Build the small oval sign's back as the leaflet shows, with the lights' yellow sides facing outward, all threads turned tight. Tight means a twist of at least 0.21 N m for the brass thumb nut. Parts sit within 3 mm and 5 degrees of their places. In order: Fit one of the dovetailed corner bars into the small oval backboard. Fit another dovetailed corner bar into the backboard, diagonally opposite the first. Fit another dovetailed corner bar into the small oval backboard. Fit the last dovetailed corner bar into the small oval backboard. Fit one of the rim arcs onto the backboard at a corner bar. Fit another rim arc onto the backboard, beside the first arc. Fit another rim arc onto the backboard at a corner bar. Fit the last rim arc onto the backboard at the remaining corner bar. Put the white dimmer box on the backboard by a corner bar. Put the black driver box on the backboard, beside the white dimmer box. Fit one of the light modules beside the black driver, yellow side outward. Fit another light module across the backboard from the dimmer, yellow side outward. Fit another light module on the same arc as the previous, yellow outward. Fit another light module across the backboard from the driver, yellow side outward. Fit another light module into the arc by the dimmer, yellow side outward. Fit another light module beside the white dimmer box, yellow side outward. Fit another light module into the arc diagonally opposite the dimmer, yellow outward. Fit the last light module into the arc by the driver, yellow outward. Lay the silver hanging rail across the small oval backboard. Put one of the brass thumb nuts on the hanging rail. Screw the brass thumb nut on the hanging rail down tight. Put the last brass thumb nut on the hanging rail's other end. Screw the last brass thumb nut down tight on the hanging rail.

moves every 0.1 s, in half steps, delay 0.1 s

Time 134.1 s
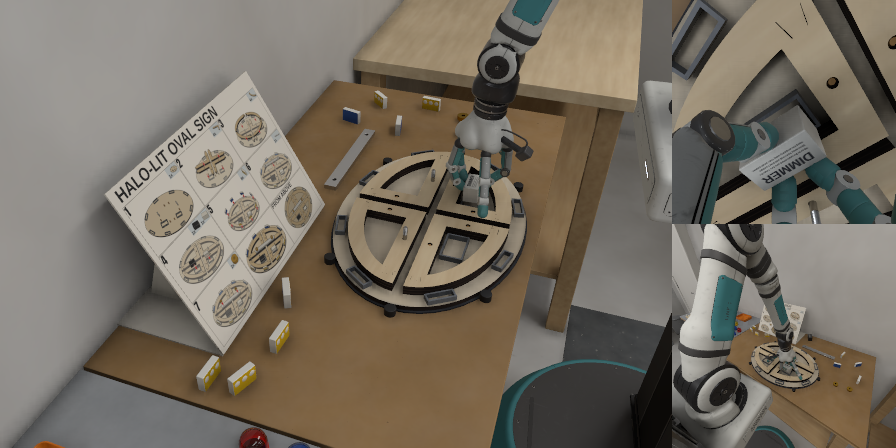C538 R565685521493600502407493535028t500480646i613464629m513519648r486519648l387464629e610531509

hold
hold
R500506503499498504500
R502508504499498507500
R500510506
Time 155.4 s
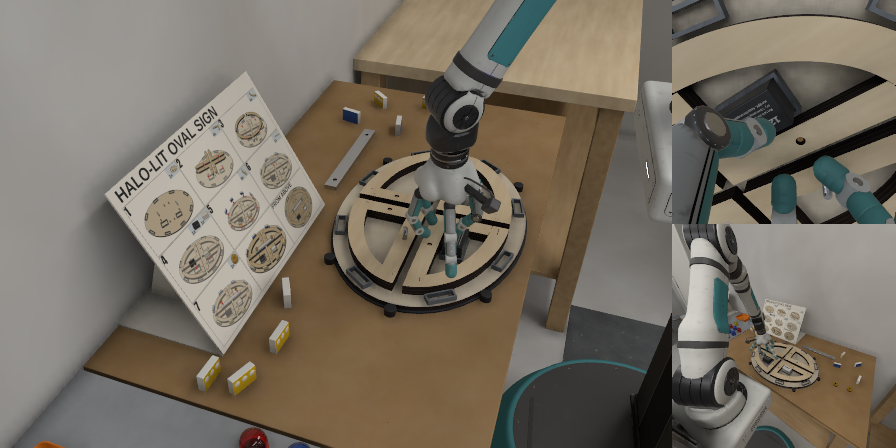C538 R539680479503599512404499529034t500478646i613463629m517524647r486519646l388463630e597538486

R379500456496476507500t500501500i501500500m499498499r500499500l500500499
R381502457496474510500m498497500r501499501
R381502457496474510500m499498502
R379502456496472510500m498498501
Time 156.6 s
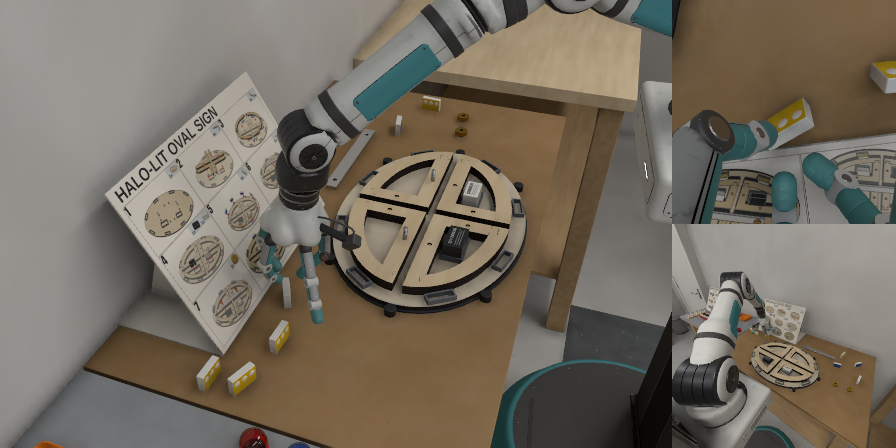C538 R479686456485599506402486488026t500479646i612464630m513517647r488517646l392465633e573571477

R497504503
Rl496499496
hold
R497508503
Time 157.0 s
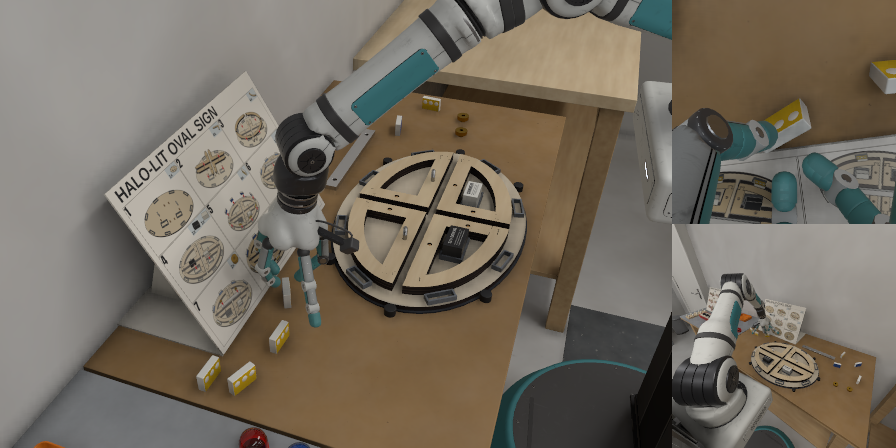C538 R479686456485599506402485488026t500479646i612464630m512517647r488517646l389464630e573571477

R496518505
R496526505
R499530504498498499500
R500528503
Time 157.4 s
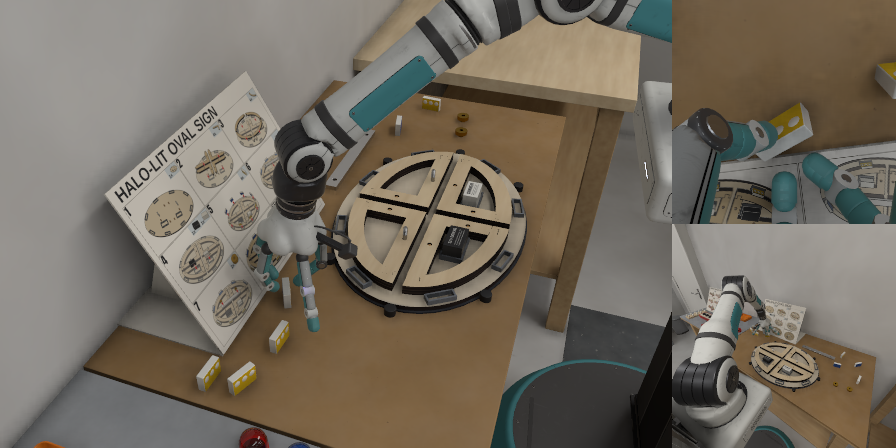C538 R478690456485599505402486488026t500479646i612464630m512517647r488517646l388463629e571574476

R500520503500500500500
R499512502
R499508502
hold
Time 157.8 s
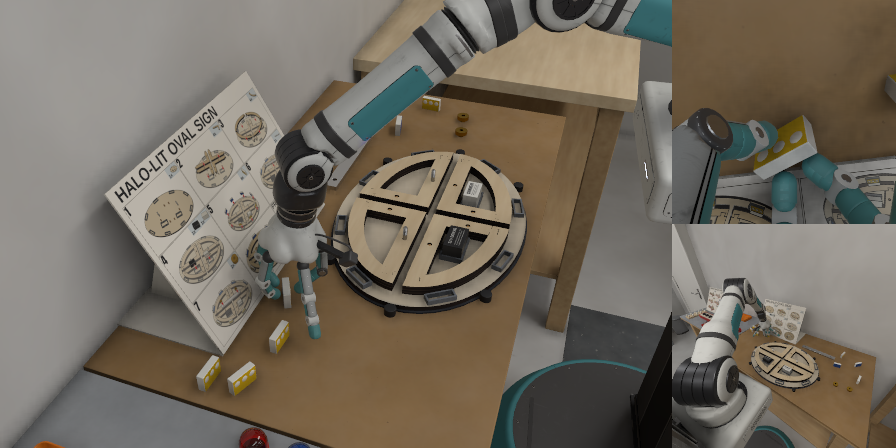C538 R478693456485599505402486488026t500479646i612464630m512517647r488517646l388463629e571576476

hold
R499502504
hold
hold
R500502503
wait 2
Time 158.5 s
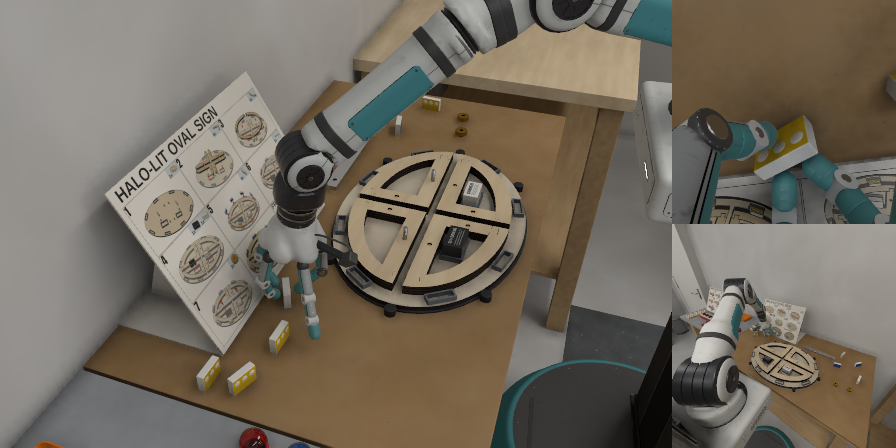C538 R479693456485599505402486488026t500479646i612464630m512517647r488517646l388463629e571575476

hold
Rt500511501m496494500r504494500
hold
Rt500509500
hold
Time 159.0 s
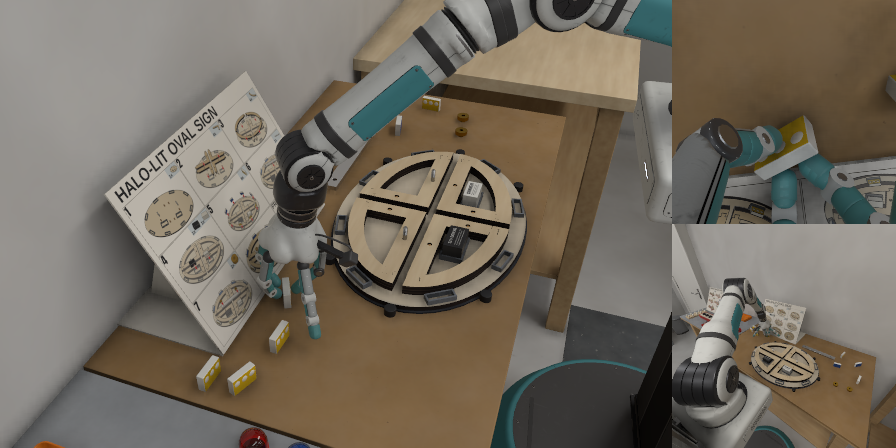C538 R479693456485599505402486488014t500487648i612464630m510513647r490514647l388463629e571575476

Rt500505497m497496498r502496499
Rt500507496m496495497r503495499
Rt500509495m495494496r504493498
Rt500510494m495493495r504492497
Rt500511494m495492495r505491496
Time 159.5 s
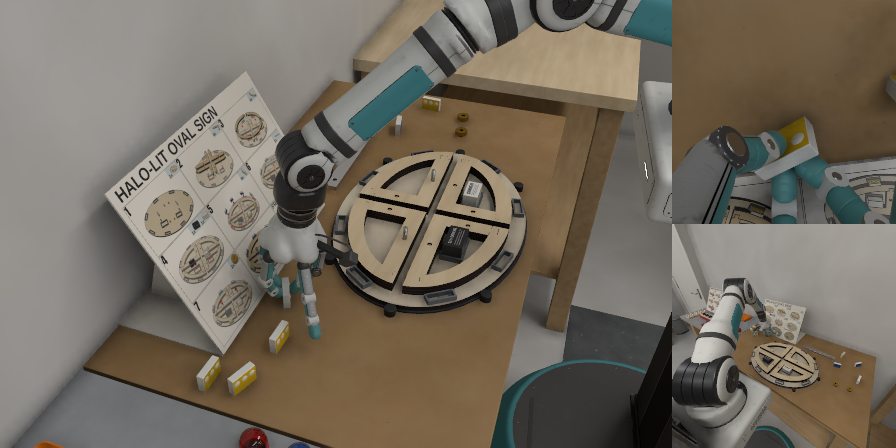C538 R479693456485599505402486488012t500489647i612464630m508513647r491512648l388463629e571575476

Rt500512494m496491495r504491495
hold
hold
hold
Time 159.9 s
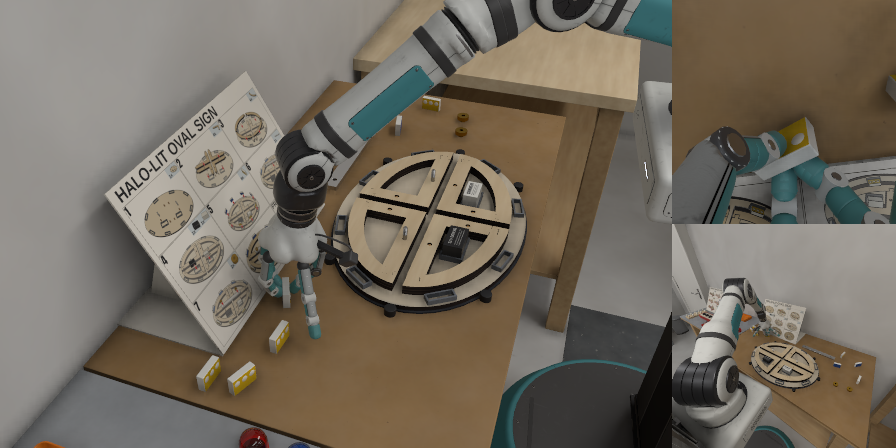C538 R479693456485599505402486488011t500489647i612464630m508512647r492512648l388463629e571575476

hold
hold
R499504502
hold
hold
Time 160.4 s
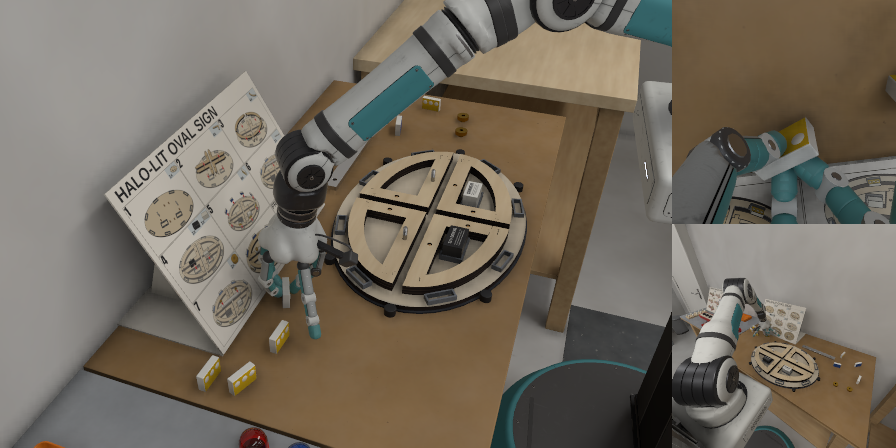C538 R479693456485599505402486488011t500489647i612464630m508512647r492512648l388463629e571576476

hold
R502484504500502500500
R509462505498504499500
R529444509498508499500
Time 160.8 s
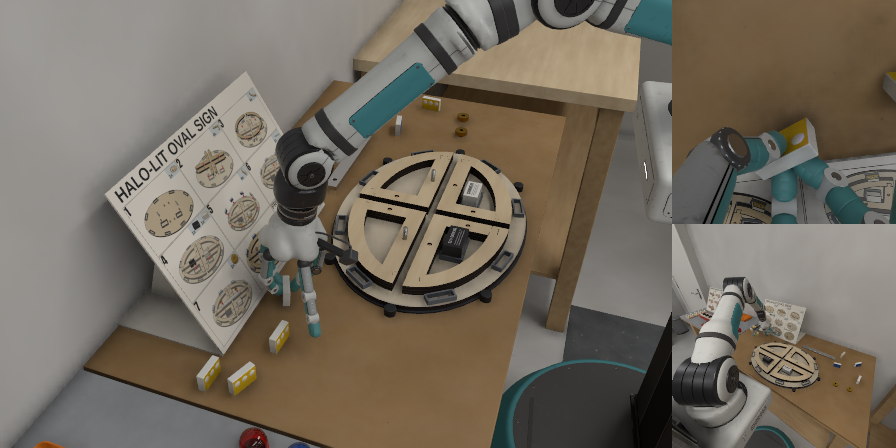C538 R479689456485599505402486489011t500489647i612464630m508512647r492512648l388463629e572572477

R556442514498512499500
R586456519498518499500
R608478525500522497500
R617494527500526497500
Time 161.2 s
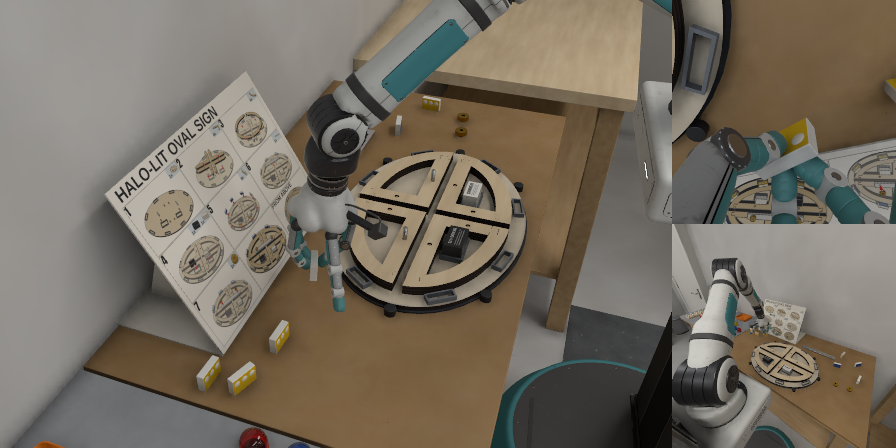C538 R497679460486599507401486502011t500489647i612464630m508512647r492512648l388464629e583554479

R618500528498528496500
R618502528498528496500
R618504528498530496500
R620504527501530496500
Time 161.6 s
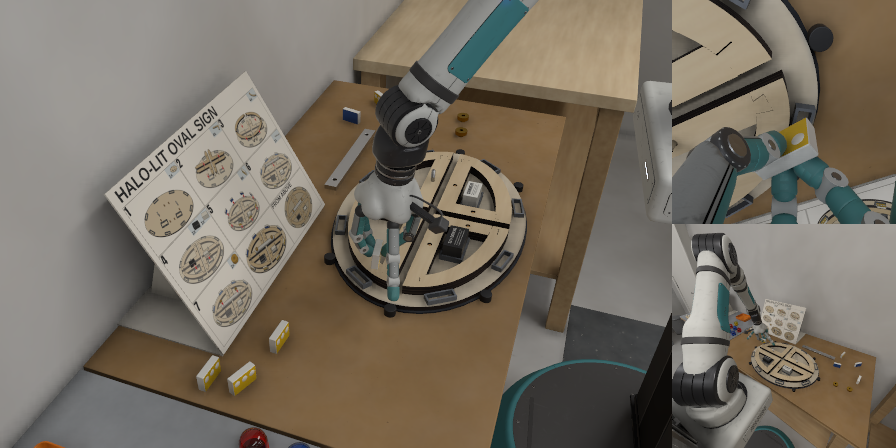C538 R523679465489599508404487523011t500489647i612464630m508512647r492512648l388464629e595541481

R620502527501530496500
R618502528500528497500
R617504527500526497500
R611506525500524497500
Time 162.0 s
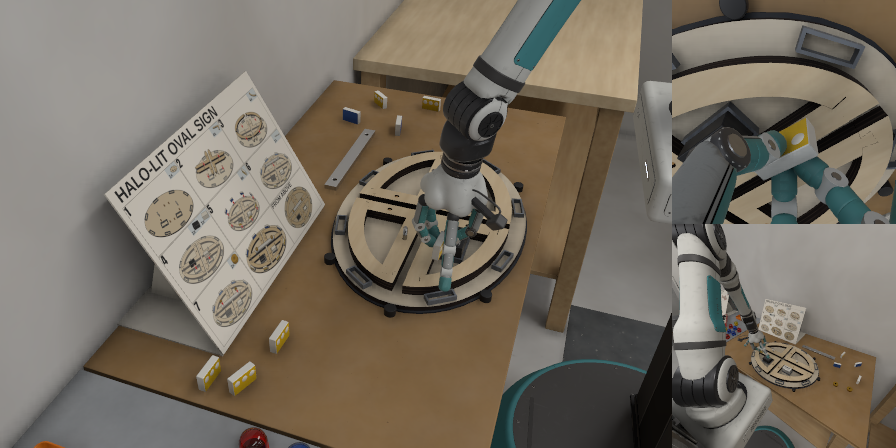C538 R549679470492599511410488543011t500489647i612464630m508512647r492512648l388464629e607532483

R601508524500520497500
R587516522500514497500
R569522518500510497500
R545530512501508498500
